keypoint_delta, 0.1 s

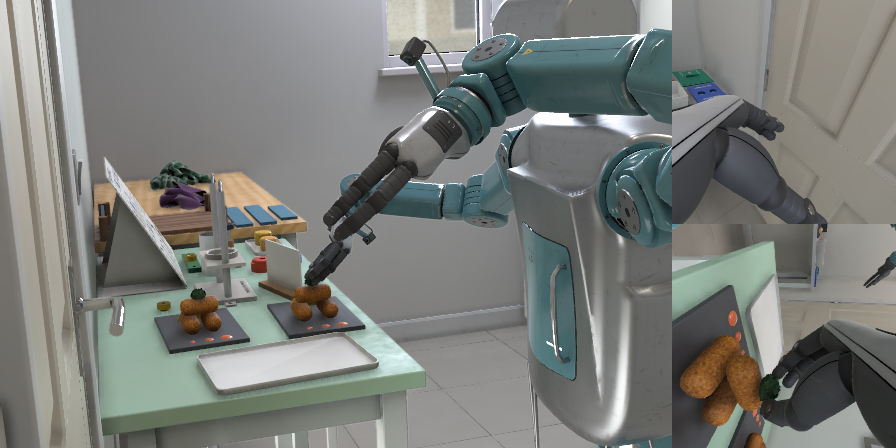R -68 444 1718, -68 68 -26, 25 -11 -96, 26, tips 15 26 124, 21 66 126, 4 67 125. L 3 159 881, -75 65 13, 14 -3 99, 96, tips 15 12 123, 21 -106 124, 4 -106 125. Base. Camera 537, -1 20 98, 100 5 0

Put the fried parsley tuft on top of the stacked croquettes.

R499502500505498486497502515t501504499i500497499m500501500 L500500500 B500500500
